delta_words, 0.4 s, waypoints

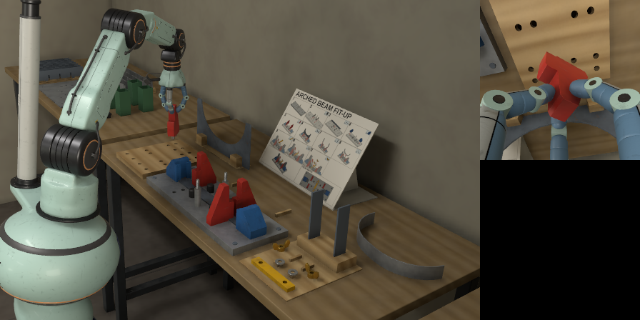R -216 652 1934, 0 100 4, 13 -4 99, 19, tips 0 -14 145, 18 10 146, -16 8 145. Base. Camera 1706, 1 40 92, 100 -4 0

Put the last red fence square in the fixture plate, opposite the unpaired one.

R right 23 up 33 near 100 tipaway 1 ccw 36 tipright 1 close 15t500514492i474489485m524491486
